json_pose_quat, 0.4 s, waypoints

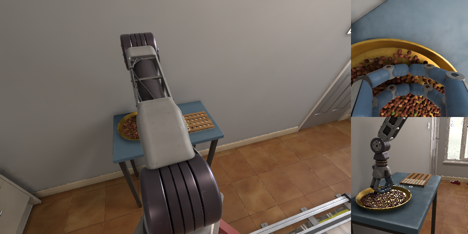R 625 -526 6, 0 -4 -100, -99 -17 0, 0, tips 18 -8 130, 18 7 129, -18 7 130, -18 -7 130. Head -69 42. Camera 173 112 707, 27 -70 -66, -93 -36 0
{"arm": {"position": [0.625, -0.526, 0.006], "rotation": [0.014, 0.765, -0.643, 0.014], "gripper": 0.000, "thumb": [0.018, -0.008, 0.130], "index": [0.018, 0.007, 0.129], "middle": [-0.018, 0.007, 0.130], "ring": [-0.018, -0.007, 0.130]}, "head": [-1.198, 0.727]}

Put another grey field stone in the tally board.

{"arm": {"gripper": 0.009, "thumb": [0.018, -0.013, 0.131], "index": [0.018, 0.013, 0.131], "middle": [-0.018, 0.013, 0.131], "ring": [-0.018, -0.013, 0.131]}}
